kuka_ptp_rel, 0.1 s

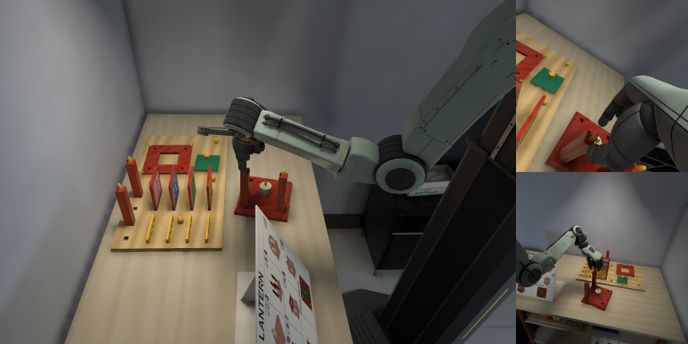R joints 30 11 94 -39 -100 78, 432 -351 199, -2 -2 -100, -46 -89 2, 21, tips 20 27 149, 20 82 150, 8 53 79, -14 50 71. Torso joints 829. Base. Camera 648 402 846, -24 -71 -66, -96 29 3

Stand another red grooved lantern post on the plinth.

PTP_REL {A1 -0.01, A2 1.50, A3 1.89, A4 -0.49, A5 -2.10, A6 -2.52}
GRIP(27.6)
SET_ring({ring_x 0.0, ring_y -0.6, ring_z 3.7})
